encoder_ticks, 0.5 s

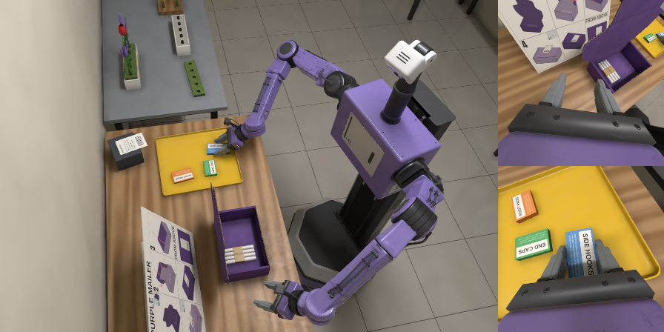R joints 37 80 110 119 -5 65 74, 507 -400 802, 69 -27 -67, -37 -93 0, 54. L joints 135 24 -4 75 60 -61 95, 658 306 1019, 43 -60 -67, -81 -58 0, 54. Torso joints 728. Base. Camera 920 613 2274, -28 -49 -83, -90 43 5
2470,2961,3298,3401,1986,2784,2891,54,3588,2315,2001,2901,2726,1354,3129,54,728,0,0,2048

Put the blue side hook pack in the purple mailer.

2517,2974,3312,3457,2033,2853,2828,43,3589,2316,2000,2902,2725,1353,3128,54,727,0,0,2048
